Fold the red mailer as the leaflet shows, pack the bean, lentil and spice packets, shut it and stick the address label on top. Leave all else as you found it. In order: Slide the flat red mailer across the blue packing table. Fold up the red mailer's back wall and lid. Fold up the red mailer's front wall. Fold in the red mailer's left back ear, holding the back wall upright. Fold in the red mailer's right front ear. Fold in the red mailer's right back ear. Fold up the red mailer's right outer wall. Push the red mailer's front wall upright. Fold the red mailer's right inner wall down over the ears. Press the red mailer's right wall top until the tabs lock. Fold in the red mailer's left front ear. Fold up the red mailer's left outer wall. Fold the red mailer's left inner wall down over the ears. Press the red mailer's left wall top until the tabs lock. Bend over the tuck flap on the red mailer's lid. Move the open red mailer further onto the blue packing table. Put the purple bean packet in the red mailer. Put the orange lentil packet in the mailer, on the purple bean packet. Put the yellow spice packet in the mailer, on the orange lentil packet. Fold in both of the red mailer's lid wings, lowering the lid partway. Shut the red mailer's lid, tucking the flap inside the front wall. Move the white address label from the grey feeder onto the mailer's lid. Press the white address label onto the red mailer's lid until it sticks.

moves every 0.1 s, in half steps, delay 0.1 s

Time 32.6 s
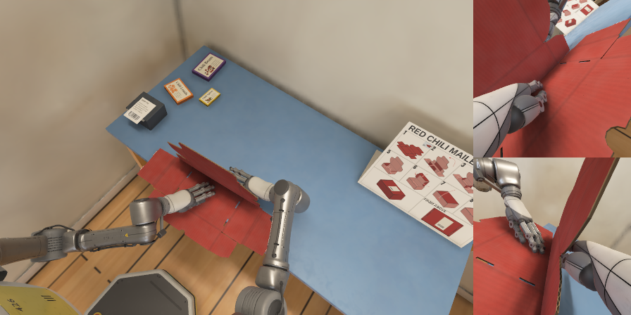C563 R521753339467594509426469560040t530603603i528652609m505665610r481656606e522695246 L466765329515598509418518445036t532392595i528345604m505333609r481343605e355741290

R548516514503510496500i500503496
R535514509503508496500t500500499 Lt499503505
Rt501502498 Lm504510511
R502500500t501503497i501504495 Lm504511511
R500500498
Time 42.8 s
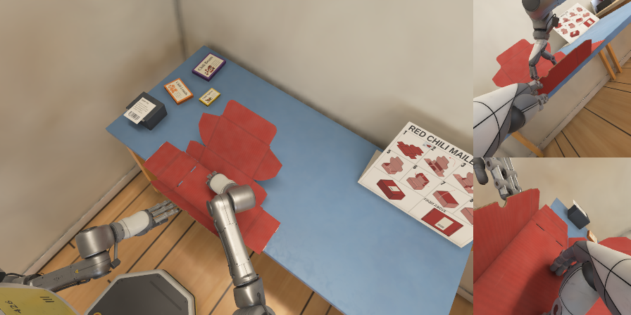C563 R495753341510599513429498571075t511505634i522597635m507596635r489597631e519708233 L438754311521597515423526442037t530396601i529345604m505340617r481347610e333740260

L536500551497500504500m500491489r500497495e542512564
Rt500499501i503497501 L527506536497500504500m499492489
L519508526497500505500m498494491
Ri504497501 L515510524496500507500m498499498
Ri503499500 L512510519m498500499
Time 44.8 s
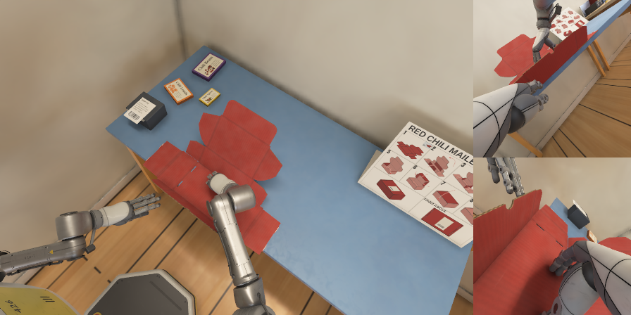C563 R495753341510599513429498571072t511507634i523595635m507595635r489597631e519708233 L412762320521597512416524452040t530396601i529345604m505334610r482346609e298722273

Rt499500500 L440494551496506507500
L441494549496506507500
Ri502501500 L466486556494504511500
L508474567492502519500m500500499
L542464574489500524500
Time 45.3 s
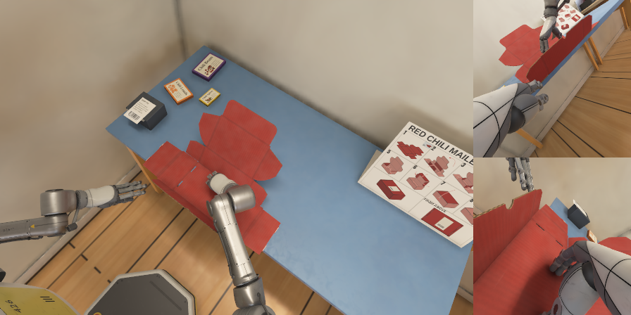C563 R495753341510599513429498571073t511507634i523595635m507596635r489597631e519708233 L399760335513599506412514455040t530396601i529345604m505333608r481346609e290707296

L550462576488500526500
L549472580492504519500m500498498e571488609
L550492584497510504500m500499498
L554506585501514494500m500498498
L553510589504516491500
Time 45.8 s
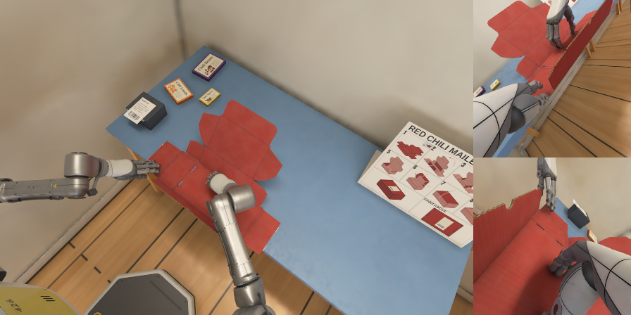C563 R495753341510599513430498571073t511507634i523595635m507596635r489597631e519708233 L411755357499600499409499460040t530396601i529345604m505334610r482346609e306704324

L553512589504516489500m500501500
L551512588504516489500m500501500
L551512588504516489500m500501500
L553514591506514489500
L541510570506510491500
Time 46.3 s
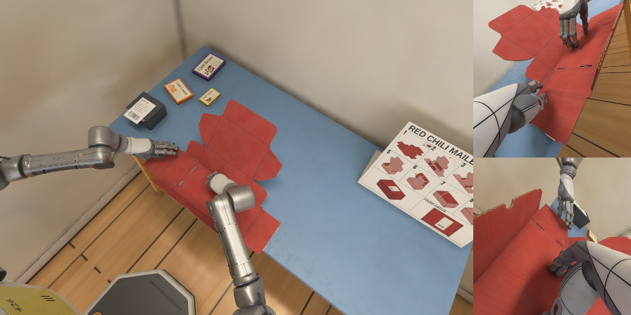C563 R495753341510599513430498571073t511507634i523595635m507596635r489597631e519708232 L425758381507600501404507474039t530396601i529345604m505335610r482346609e321699338

L520504531
L505500505502502498500
hold
hold
L520504523500512500500
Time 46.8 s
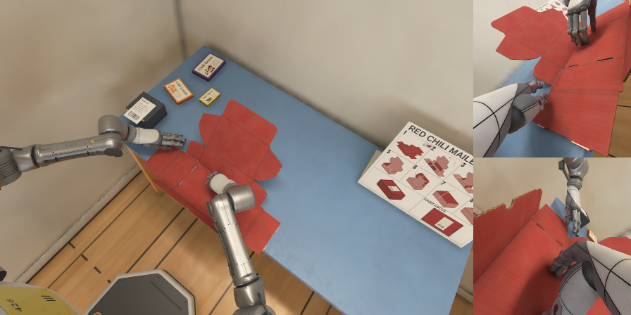C563 R495753341510599513430498571073t511507634i523595635m507596635r489597631e519708232 L429759388510599502403510478039t530396601i529345604m505335610r482346609e324699340

L537502547500526500500
L547498557500532500500
L546498553500532500500
L538496534500530500500
L527496516500528500500
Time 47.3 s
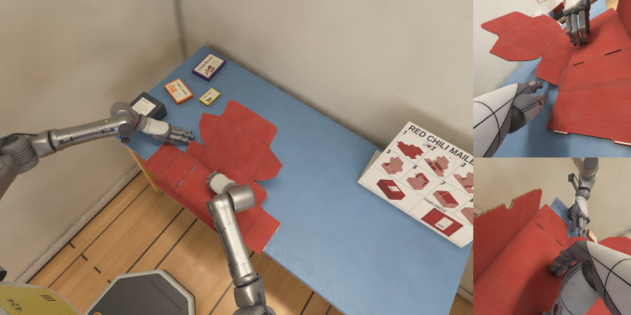C563 R495753341510599513430498571073t511507634i523595635m507596635r489597631e519708232 L439759400511599499401511503039t530396601i529345604m505335610r482346609e344692351

L523498509502526500500
L520498504500524500500
L503496484497518504500
L483492462495510505500
L471492451492506507500i501500500
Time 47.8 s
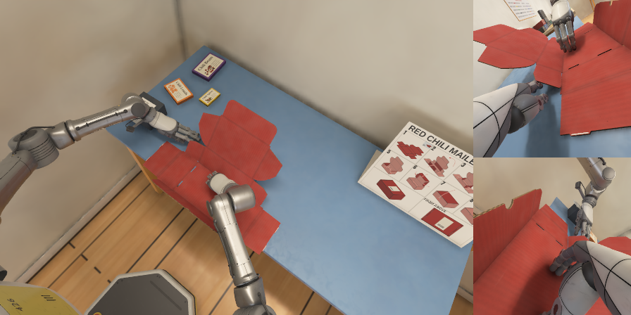C563 R495753341510599513430498571073t511507634i523595635m507596635r489597631e519708232 L442759399509600496403510523039t530396601i528345605m505335610r482346609e350691353

L470492449491504506500
L472492449491506506500
L473490452493508505500
L485482454494518501500
L503474458496528499500i502499500
